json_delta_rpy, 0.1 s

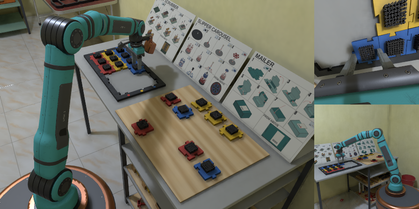R 752 309 43, 0 0 -100, 19 98 0, 58. Camera -84 -807 893, 51 58 -63, 76 -66 2

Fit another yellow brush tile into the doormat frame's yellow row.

{"arm": {"position": {"x": 0.7, "y": -22.2, "z": 9.1}, "rotation": {"roll": 0.0, "pitch": 0.0, "yaw": 2.1}}}
